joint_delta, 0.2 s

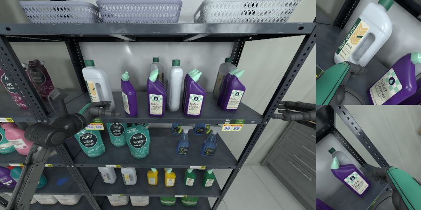R joints -9 31 51 137 60 -67 76, 406 -401 122, 75 61 -25, 63 -78 0, 96, tips 15 -17 120, 22 111 122, 4 111 123, -13 111 119, -28 109 99. L joints 6 23 7 137 28 -63 86, 494 203 74, 62 -74 -26, -76 -65 0, 96, tips 15 17 120, 21 -110 122, 4 -111 122, -12 -112 119, -28 -109 99. Torso joints 430. Base. Camera 93 1 299, 89 1 -46, 1 -100 0

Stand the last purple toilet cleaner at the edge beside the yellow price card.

R490501591486672442414500t500499500i500501499m500501500r500500500l500500500 L541452417494350468558500t499501500i500498499m500500500r500500500l500500500 B500500500
